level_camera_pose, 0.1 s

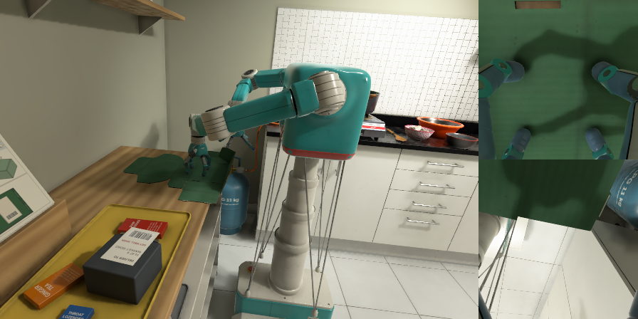R 17 458 1297, 8 99 12, 53 -15 83, 126, tips 0 -103 101, 102 0 102, 0 104 100, -104 0 100. L -147 488 1062, 0 100 0, -77 0 -64, 81, tips 0 47 123, 47 0 123, 0 -48 123, -48 0 123. Base. Camera 1303, 3 37 93, 100 -7 0
R504614574508599512553485583126t500500500i500500500m500500500r500500500 L463622516500600500423500436081t500500500i500500500m500500500r500500500 B500500500

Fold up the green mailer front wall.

R499614570506599513542485590126t500495493i503500496m500502498r498500498 L464625515500600499423499436085t500501500i495500500m500496501r497500501
